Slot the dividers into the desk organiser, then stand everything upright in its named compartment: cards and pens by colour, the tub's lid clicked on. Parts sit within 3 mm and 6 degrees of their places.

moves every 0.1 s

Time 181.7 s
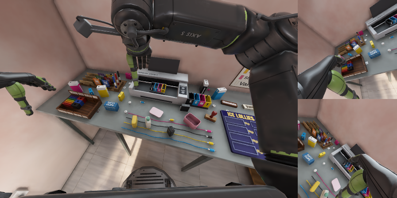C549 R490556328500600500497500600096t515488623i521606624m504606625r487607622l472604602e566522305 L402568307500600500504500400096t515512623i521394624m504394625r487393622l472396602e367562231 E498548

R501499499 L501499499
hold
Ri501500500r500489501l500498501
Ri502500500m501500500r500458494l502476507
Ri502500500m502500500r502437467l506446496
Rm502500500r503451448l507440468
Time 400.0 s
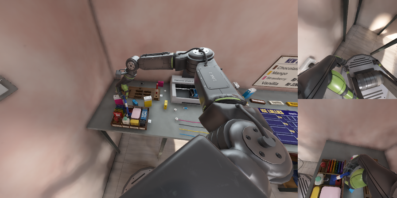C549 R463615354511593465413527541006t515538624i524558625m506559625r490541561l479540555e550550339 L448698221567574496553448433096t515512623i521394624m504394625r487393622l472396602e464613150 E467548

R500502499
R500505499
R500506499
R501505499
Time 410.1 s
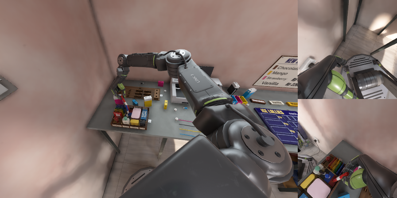C549 R458618357529592472404528492005t515536624i524557625m506555625r490541561l479540555e530551338 L448698220567574496553448433096t515512623i521394624m504394625r487393622l472396602e465613150 E467548

R500503500
R499502500
R499501501
R501500500502501502500
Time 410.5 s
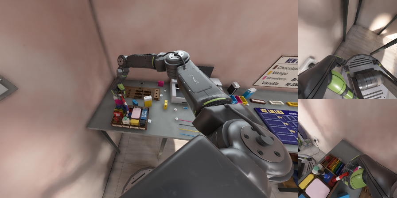C549 R458619358529592473404528492005t515536624i524557625m506555625r490541561l479540555e529552338 L448698221567574496553448433096t515512623i521394624m504394625r487393622l472396602e465613150 E467548

R504500496504501505500
R510499493506500508500t500503499i500496499m501500500
R513497490507500510500
R510497493505500507500
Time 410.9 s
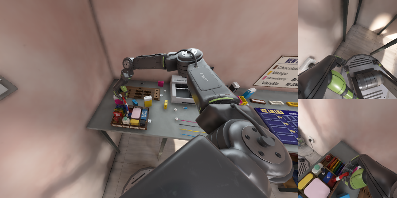C549 R461619355518596481402518495005t515535624i524556625m507556625r490541561l479540555e541551340 L448698221567574496553448433096t515512623i521394624m504394625r487393622l472396602e464613150 E467548

hold
hold
hold
hold
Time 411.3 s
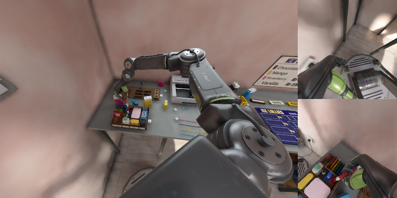C549 R461619355518597482402517495005t514535624i524556625m507556625r490541561l479540555e543550340 L448698221567574496553448433096t515512623i521394624m504394625r487393622l472396602e465613150 E467548

R509500493505500506500e522494499
R516502487509500512500
R517504487509500512500
R512507490506500509500i499498499
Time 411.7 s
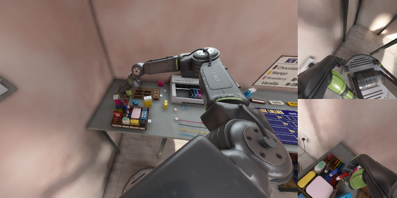C549 R466621352504600493400504496005t514535624i524556625m507556625r490541561l479540555e555549339 L448698221567574496553448433096t515512623i521394624m504394625r487393622l472396602e464613150 E467548

R506509494504500506500t500501500i500499500
R502510497t500499500i500501500m500501500
R500506499t500497500i500503500m500504500
R500500499t500495500i500505500m500506500
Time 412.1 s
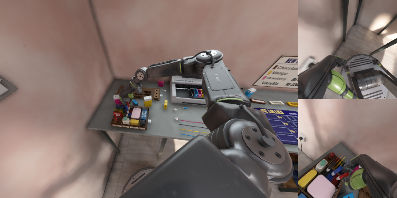C549 R467625351500600495400500496008t514534624i524557626m507557625r490541561l479540555e559551338 L448698221567574496553448433096t515512623i521394624m504394625r487393622l472396602e464613150 E467548

R500491499t500494500i500508500m500507500r500500502l500500502
R500482500t501497500i500506500
R500474499i499503500e505486498
R502469495t501495500i499505500m500506501r500500502l500500502e508483497
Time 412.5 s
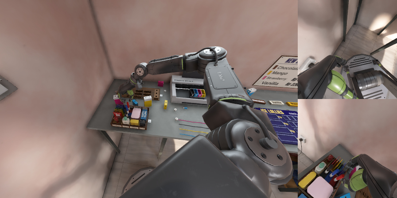C549 R467616350500600495400500496020t515529624i524565625m507564625r490541563l479540557e560548338 L448698221567574496553448433096t515512623i521394624m504394625r487393622l472396602e464613150 E467548

R504468488t500483500i500516500m500517501e511484496
R507469481i500516500m500517500r500500502e513484495
R509471474500500500500l500499501e517483493
R510472471r500499501e518483492
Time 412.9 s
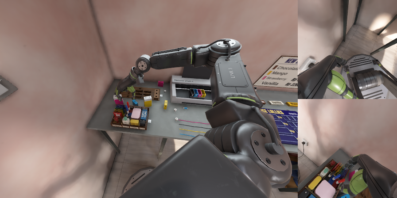C549 R470604342500600495400499496053t515513624i524581626m507582625r490541565l478540559e566541336 L448698221567574496553448433096t515512623i521394624m504394625r487393622l472396602e464613150 E467548

R511474469r500499501
R510475471l501500501
R508481477
R505487484
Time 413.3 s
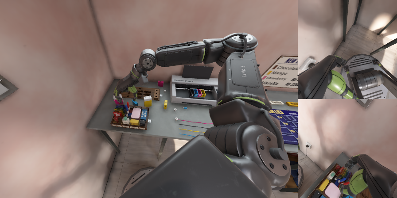C549 R474594331499600495400499496055t515512624i524581626m507582625r490540566l479539560e572536333 L448698221567574496553448433096t515512623i521394624m504394625r487393622l472396602e464613150 E467548

R502493492
hold
hold
hold
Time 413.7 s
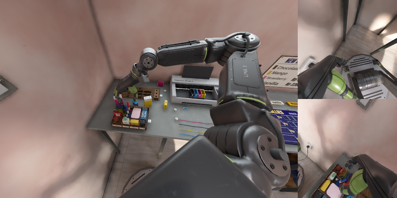C549 R474593330500600495400499496055t515512624i524581626m507582625r490540566l479539560e573536332 L448698221567574496553448433096t515512623i521394624m504394625r487393622l472396602e464613150 E467548

hold
hold
hold
hold
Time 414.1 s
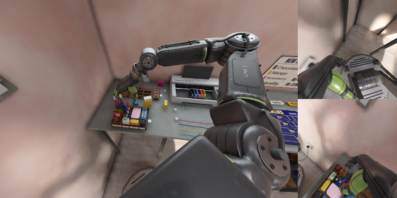C549 R474593330500600495400499496055t515512624i524581626m507582625r490540566l479539560e573536332 L448698221567574496553448433096t515512623i521394624m504394625r487393622l472396602e464613150 E467548

hold
hold
hold
hold
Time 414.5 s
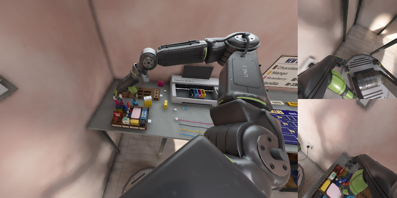C549 R474593330500600495400499496055t515512624i524581626m507582625r490540566l479539560e573536332 L448698221567574496553448433096t515512623i521394624m504394625r487393622l472396602e464613150 E467548

done
